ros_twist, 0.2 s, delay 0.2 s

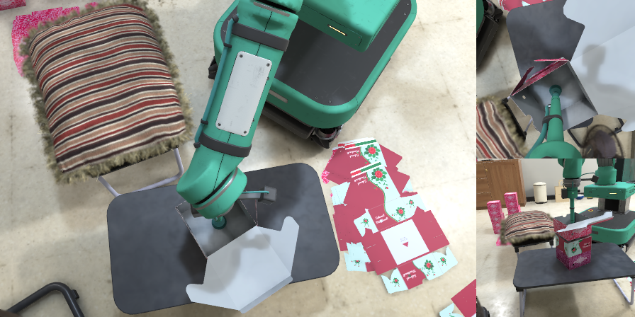R 700 134 397, 0 0 -100, 71 71 0, 0. Camera 822 261 1285, -28 -19 -94, -56 83 1

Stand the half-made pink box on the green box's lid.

twist: {linear: {x: -0.001, y: 0.001, z: -0.010}, angular: {x: 0.00, y: 0.00, z: 0.00}}
gripper: {position: 0.000}
